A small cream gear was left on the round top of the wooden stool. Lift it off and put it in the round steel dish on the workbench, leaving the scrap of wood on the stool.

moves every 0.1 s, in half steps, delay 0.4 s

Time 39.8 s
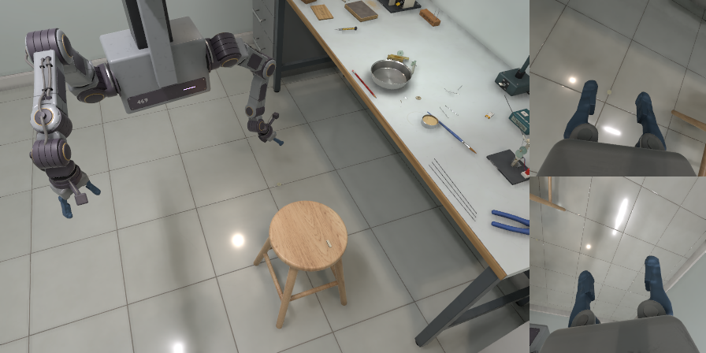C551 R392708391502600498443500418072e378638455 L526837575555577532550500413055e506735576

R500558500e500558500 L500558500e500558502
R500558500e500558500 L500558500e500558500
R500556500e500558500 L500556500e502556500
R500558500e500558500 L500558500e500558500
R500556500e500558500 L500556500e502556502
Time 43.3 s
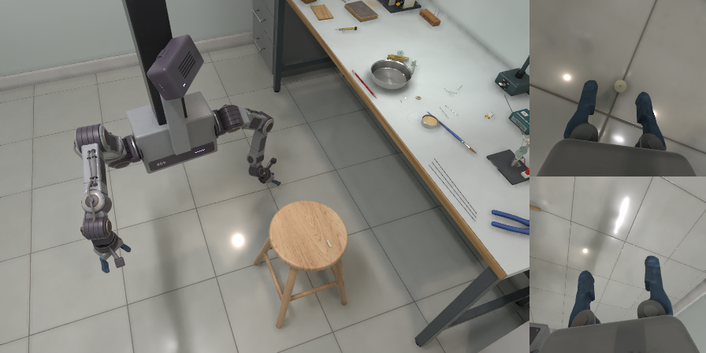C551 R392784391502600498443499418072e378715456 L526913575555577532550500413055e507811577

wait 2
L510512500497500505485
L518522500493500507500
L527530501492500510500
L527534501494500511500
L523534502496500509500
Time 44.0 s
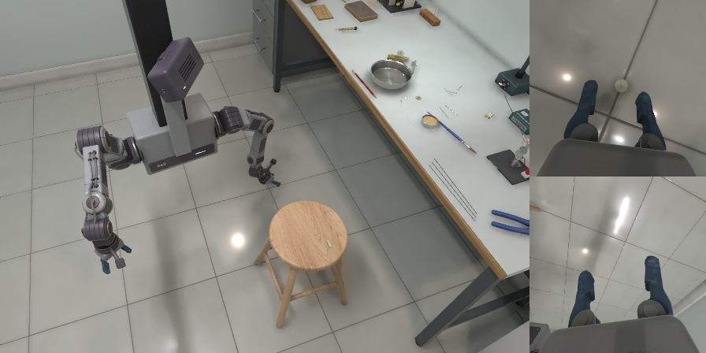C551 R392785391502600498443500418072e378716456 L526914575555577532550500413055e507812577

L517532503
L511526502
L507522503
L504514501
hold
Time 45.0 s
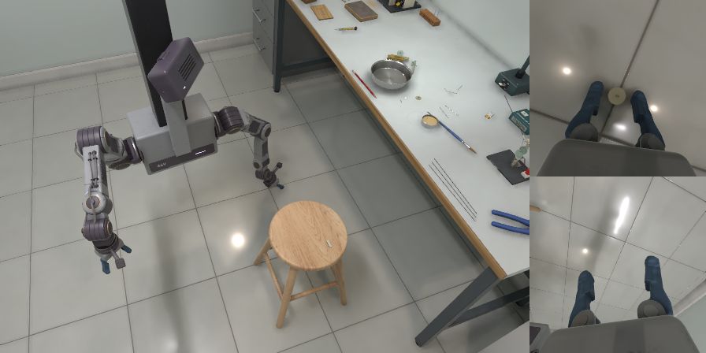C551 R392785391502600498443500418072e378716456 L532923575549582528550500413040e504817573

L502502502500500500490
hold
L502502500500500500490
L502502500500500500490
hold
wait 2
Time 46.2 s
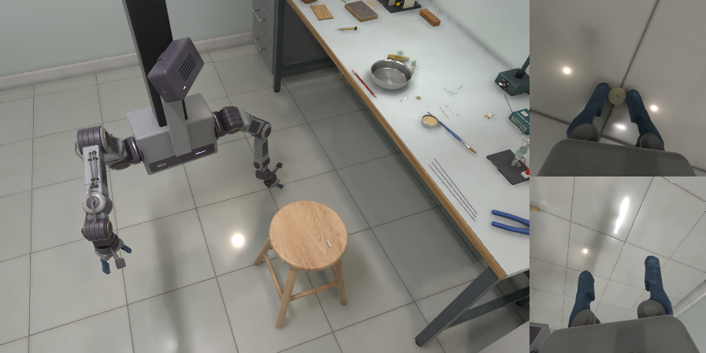C551 R392785391502600498443500418072e378716456 L532923575549582528550500413025e505817573

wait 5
L502488500
L502472500
L500450502
L500436502
L501430504
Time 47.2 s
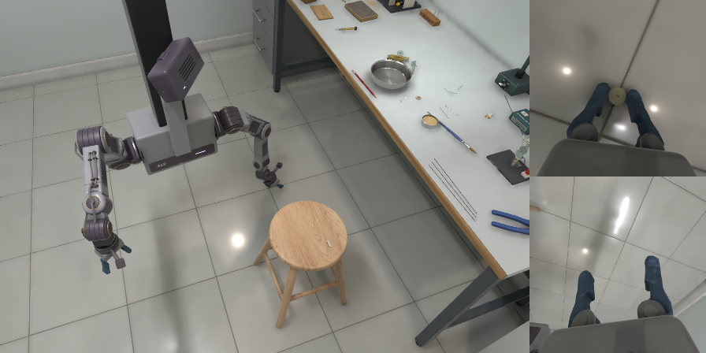C551 R392785391502600498443500418072e378716456 L532923575549582528550500413024e505817574

L502436502e528444527
L500454500
hold
hold
hold
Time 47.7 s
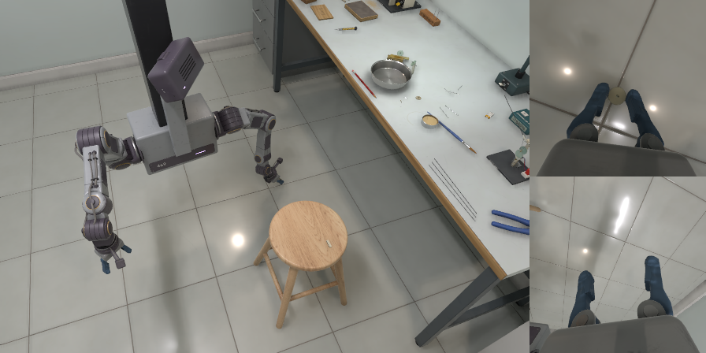C551 R392785391502600498443500418072e378716456 L532912575549582528550500413024e511807579

hold
hold
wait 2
R500496500 L500496500
R500490500e500490500 L500490500e500490500
R500480500e500478500 L502480500e500480500
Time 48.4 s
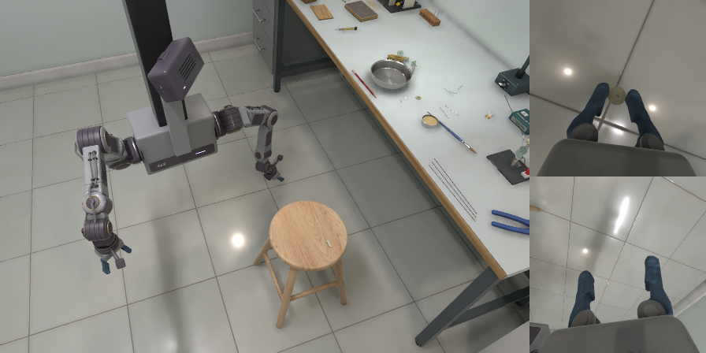C551 R392785391502600498443500418072e378716456 L532909575550582528550500413024e512804581

R500468500e500468500 L502470500e498470500
R500458500e500458500 L500460498e498460500
R500450500e500450500 L500448498e500450500
R500440500e500444500 L500440500e502440502
R500432500e500440502 L500430500e507432503
R500434500e500440502 L500434502e504434501
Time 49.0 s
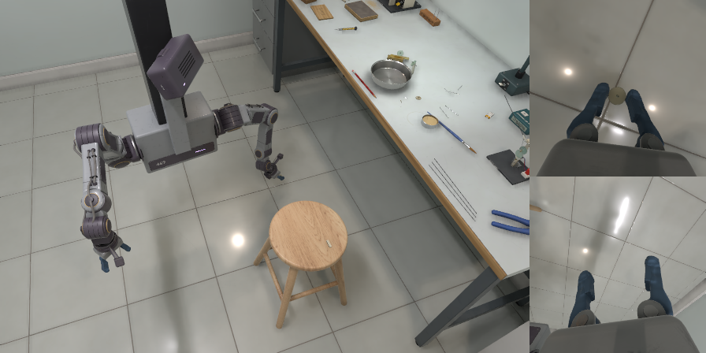C551 R392781391502600498443500418072e378711456 L532904575550582528550500413024e512800581

R500436500e500440500 L500436502e502436502
R500442500e500442500 L500440500e500442500
R500442500e500442500 L500442500e500442500
R500442500e500442500 L500442500e500442500
R500440500e500442500 L500440500e500442500
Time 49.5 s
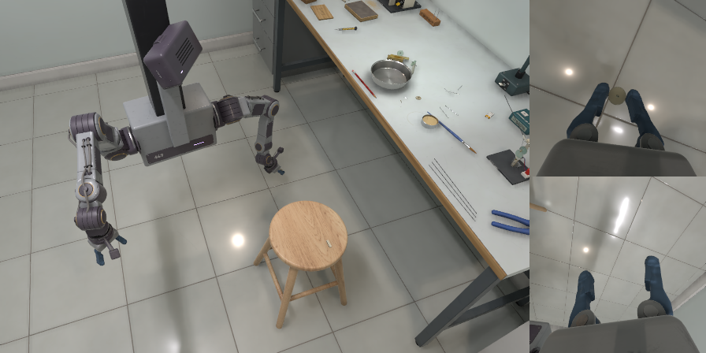C551 R392768391502600498443499418072e378700456 L532892575550582528550500413024e513787581

R500442500e500442500 L500442500e500442500
R500442500e500442500 L500442500e500442500
R500444500e500442500 L500444500e500444500
R500444500e500444498 L500444500e500444500
R500446500e500444498 L500446500e500446500
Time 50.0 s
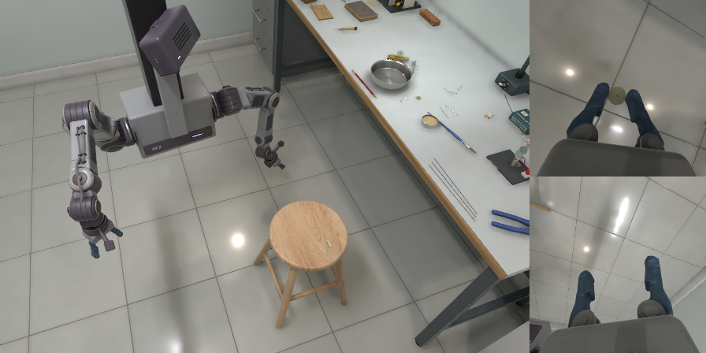C551 R392756391502600498443499418072e378689456 L532880575550582528550500413024e513776581

R500444500e500444500 L500442500e500444500
R500444500e500444500 L500444500e500444500
R500444500e500444500 L500444500e500444500
R500446500e500444500 L502446500e500446500
R500444500e500444500 L500444500e500444500
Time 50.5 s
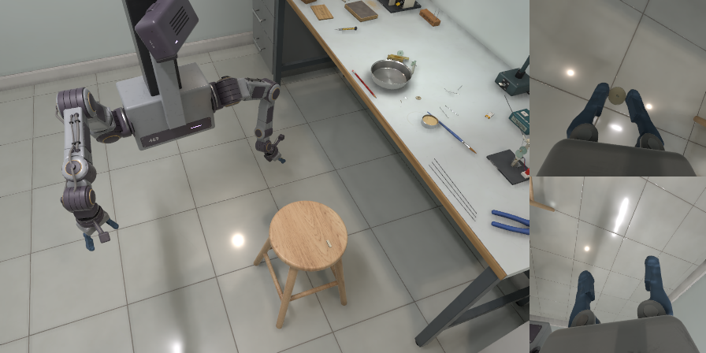C551 R392745391502600498443500418072e378678456 L532869575550582528550500413024e513765581

R500444500e500444500 L500444500e500444500
R500442500e500444500 L500442500e500442500
R500444500e500444500 L500446500e500446500
R500444500e500444500 L500446500e500444500
R500446500e500444500 L500446500e500446500
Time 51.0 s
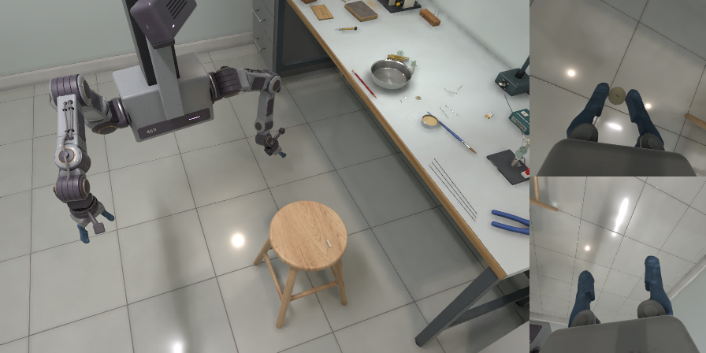C551 R392734391502600498443500418072e378667456 L532858575550582528550500413024e513754581

R500446500e500444500 L500444500e500444500
R500444500e500444500 L500444500e500444500
R500444500e500444500 L500444500e500444500
R500446500e500444500 L500446500e498446500
R500444500e500444500 L500444500e500444500
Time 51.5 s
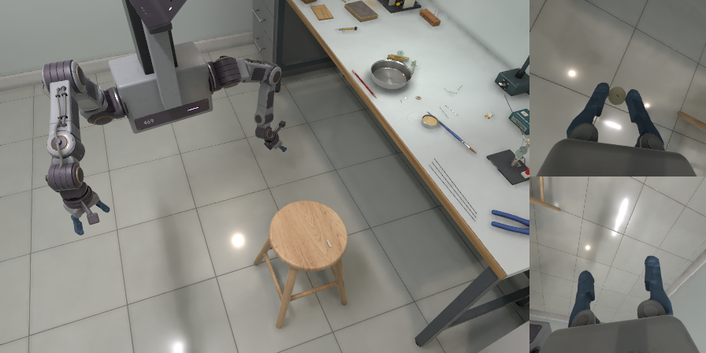C551 R392724391502600498443499418072e378656456 L532847575550582528550500413024e513743581

R500446500e500444500 L500444500e500444500
R500446500e500444498 L500446500e500446500
R500452500e500446498 L500452500e496450499
R500460500e499450496 L500460500e493460497
R500470500e502462498 L500470500e493468497
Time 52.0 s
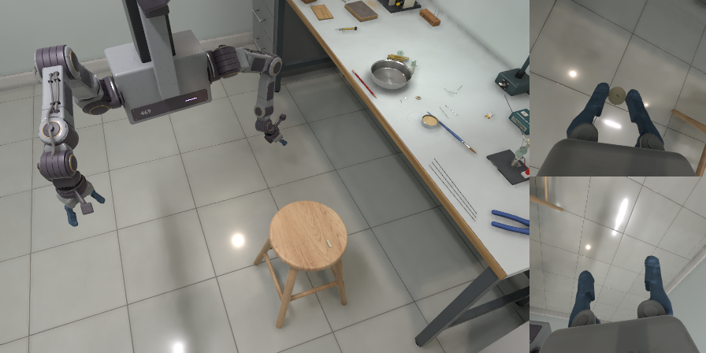C551 R392713391502600498443500418072e378645456 L532836575550582528550500413024e513732581

R500480500e502476498 L500480500
hold
hold
hold
hold
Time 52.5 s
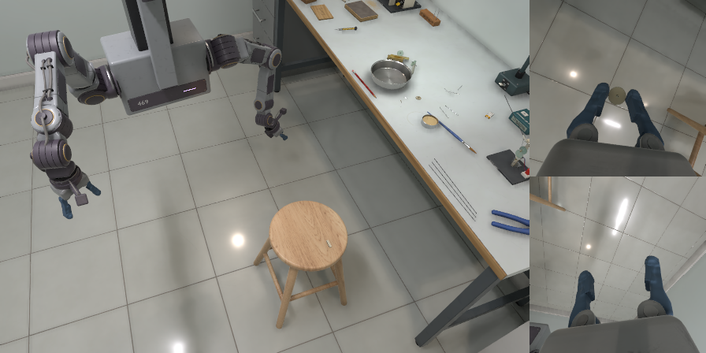C551 R392705391502600498443500418072e378636456 L532829575550582528550500413024e512724581

hold
L496482503
L497464505
L501440506500506500500
L509420502500514498500
L519402494502524498500
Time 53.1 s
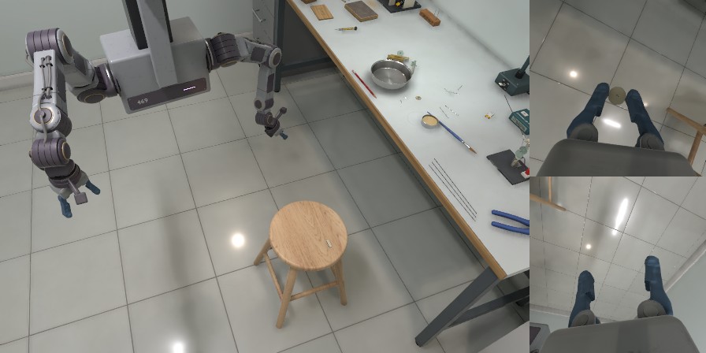C551 R392705391502600498443500418072e378635456 L532828575550582528550500413024e512723581

L529388484502530498500
L542380473502534498500
L548376464502536498500
L552376455502538498500e588400352
L555378450502538498500
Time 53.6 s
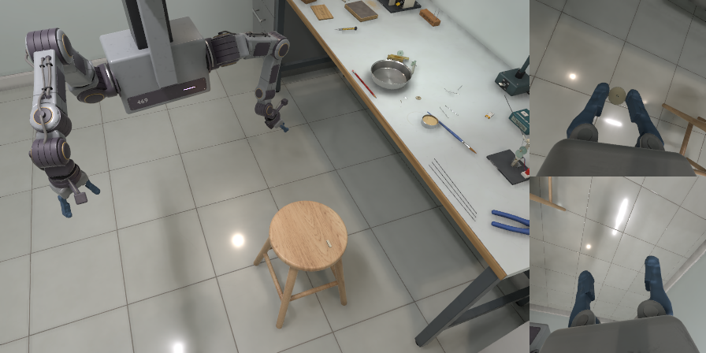C551 R392705391502600498443500418072e378635456 L534812575553582523541500409024e522709579

L559378449502538498500
L561376451501538496500
L563376448501538496500
L563374447499538496500
L563374447499538494500
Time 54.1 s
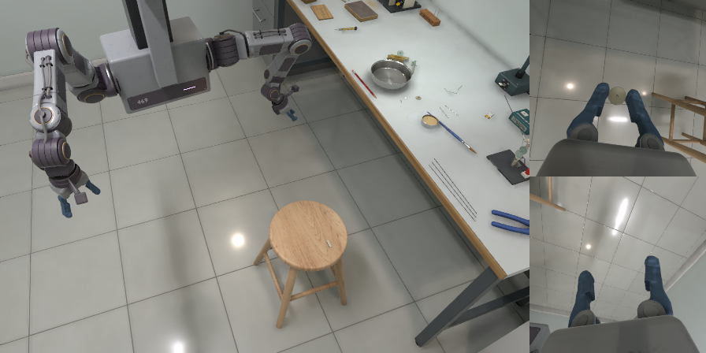C551 R392705391502600498443499418072e378635456 L544788567557581510517500401024e539689552

L561372447499538494500
L557370450499540494500e463404446
L554368452499540496500e451388469
L548366456499540496500e440378486
L541364463499536496500e433386489
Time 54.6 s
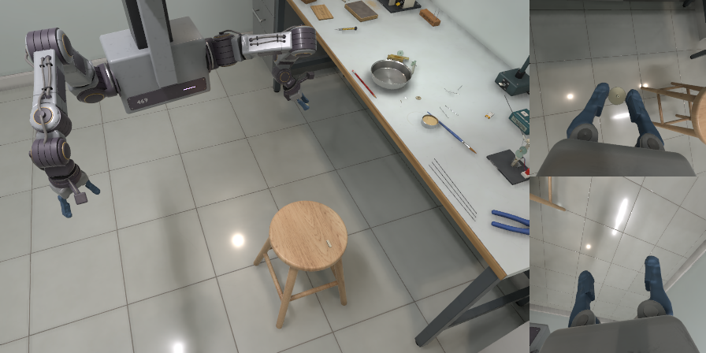C551 R392705391502600498443499418072e378635456 L555764557559581495492500400024e537674528

L532360469497528496500e427398480
L526358476e414402479
L517358484e411412475
L509362492500504500500
L500372500
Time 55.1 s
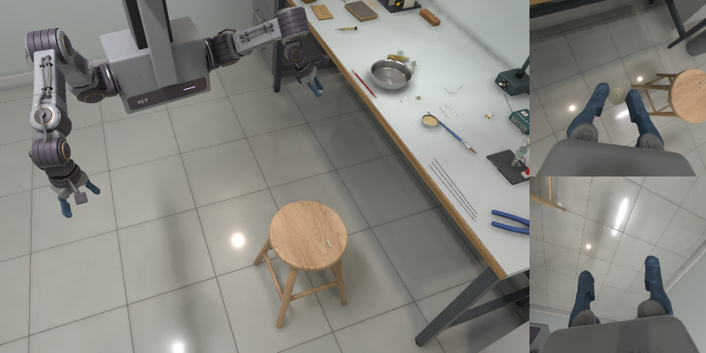C551 R392705391502600498443500418072e378635456 L564738549558579480468500405024e526653523

L497388505
L502416502
L511442496
hold
L509484496
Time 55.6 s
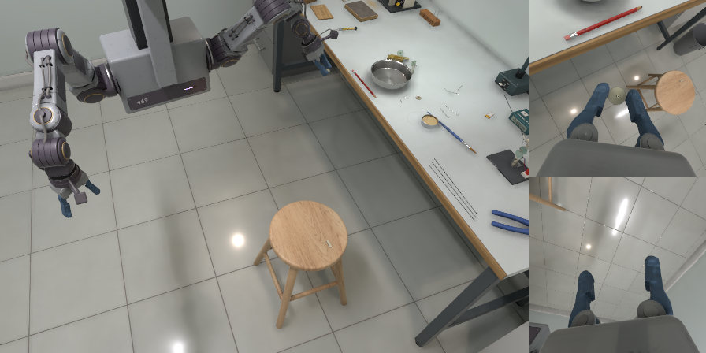C551 R392705391502600498443500418072e378635456 L565712547557579478464500407024e510639518

hold
hold
hold
hold
hold
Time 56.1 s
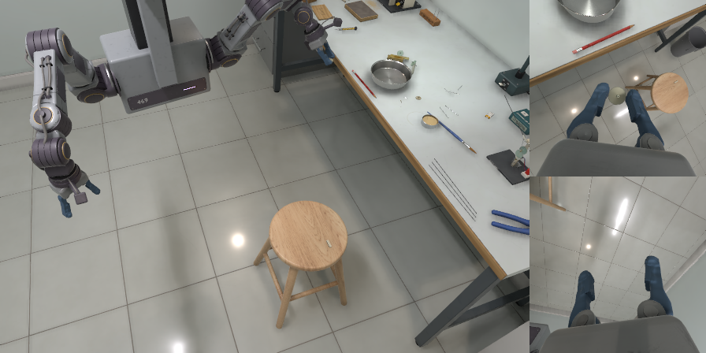C551 R392705391502600498443500418072e378635456 L567705546557579478464500407024e507637518

B501503500
B504512500
B509525500
B513537499
B516547499
B519554499
B520558499
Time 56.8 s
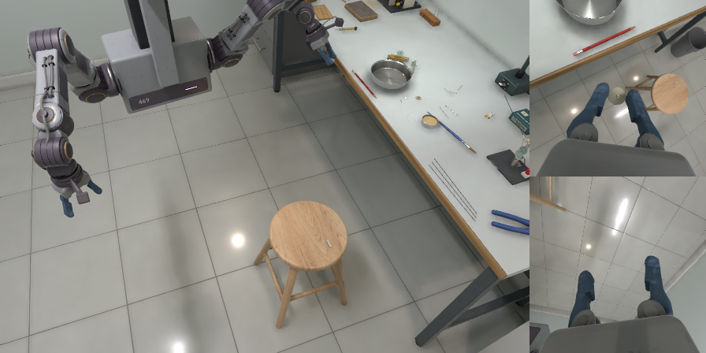C551 R396705391502600498443499418072e383635456 L571705547557579478464500407024e512637518

B520559499
B520557499
B518552500
B515544500
B511533499
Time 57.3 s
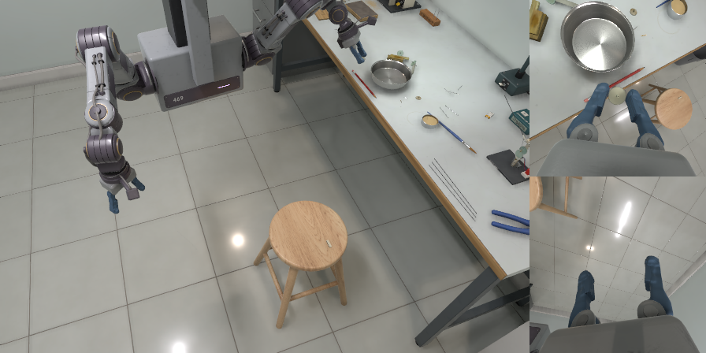C551 R427705395502600498442500418072e413635460 L603705549557579477464500407024e542637521

B507521499
B503509500
hold
hold
hold
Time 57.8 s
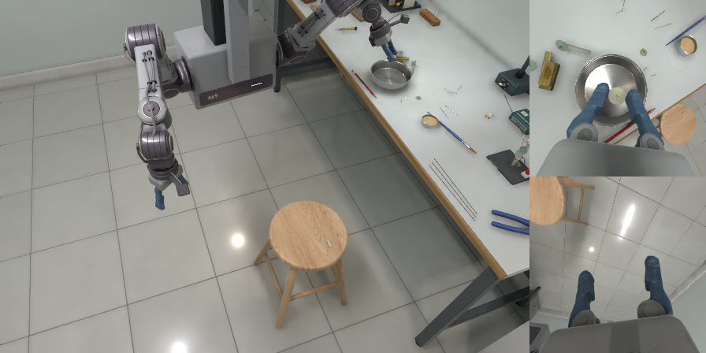C551 R450705397502600498442500418072e436635462 L626705552557579477463500407024e565637523

hold
hold
hold
L507512496
L517526493
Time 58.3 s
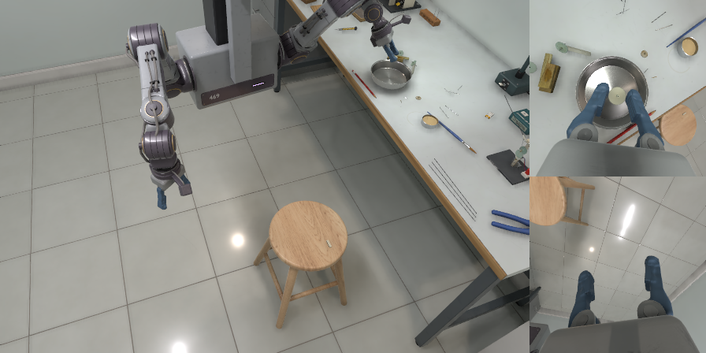C551 R450705397502600498442500418072e436635462 L625705552557579477463500407024e565637523

L524542489
L526550487
L522554489
L518554490
L513550493
L509546496
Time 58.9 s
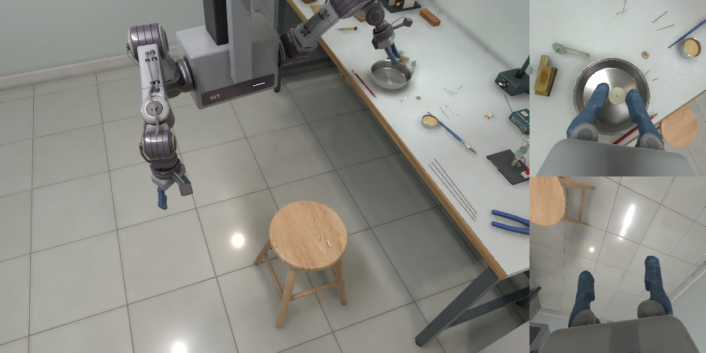C551 R450705397502600498442500418072e436635462 L628709550557579477463500407024e569639523

L505540497
L502536500
L502528500
L500522500e514514497
L500514500
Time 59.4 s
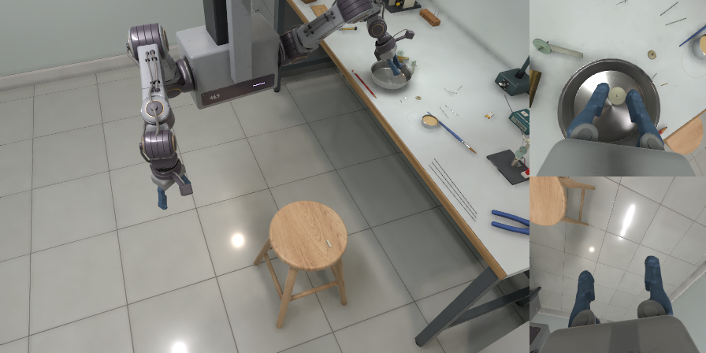C551 R450705397502600498442499418072e436635462 L631719549557579477463500407024e574643524

hold
hold
hold
hold
L500500500500500500525
